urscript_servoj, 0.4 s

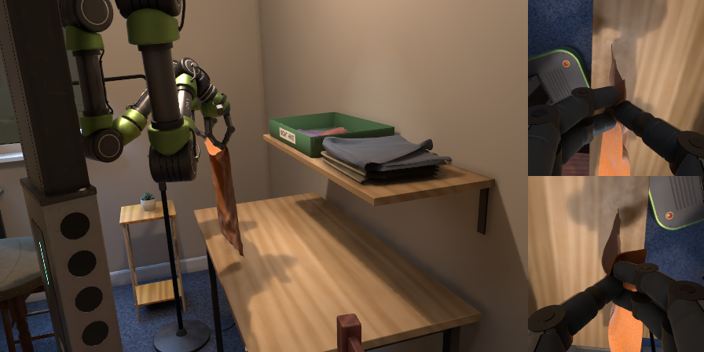R joints -53 2 128 -44 -104 -132, 370 23 412, 10 -3 -99, -96 27 -10, 0, tips 0 -3 146, 12 6 147, -12 2 146. L joints 11 -8 138 23 -89 155, 433 238 412, 10 -4 -99, 92 -37 10, 0, tips 0 7 143, 12 -6 145, -12 -6 145. Torso joints 832. Base. Camera -324 -1125 670, 57 78 -27, 79 -61 -6
servoj([-0.9326, 0.0280, 2.2256, -0.7666, -1.8196, -2.3001]) # right
rq_move(255) # right
set_thumb([0.000, -0.003, 0.146]) # right
set_index([0.012, 0.006, 0.147]) # right
set_middle([-0.012, 0.002, 0.146]) # right
servoj([0.1975, -0.1439, 2.4069, 0.4051, -1.5526, 2.7047]) # left
rq_move(255) # left
set_thumb([0.000, 0.007, 0.143]) # left
set_index([0.012, -0.006, 0.145]) # left
set_middle([-0.012, -0.006, 0.145]) # left
set_torso([0.832])
set_base([0.000, 0.000, 0.0000])

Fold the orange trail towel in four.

servoj([-0.9322, 0.0278, 2.2266, -0.7664, -1.8197, -2.3005]) # right
set_thumb([0.000, 0.010, 0.139]) # right
set_index([0.012, -0.005, 0.142]) # right
set_middle([-0.012, -0.007, 0.142]) # right
servoj([0.1966, -0.1438, 2.4075, 0.4043, -1.5527, 2.7054]) # left
set_thumb([0.000, 0.000, 0.140]) # left
set_index([0.012, -0.001, 0.143]) # left
set_middle([-0.012, -0.001, 0.143]) # left
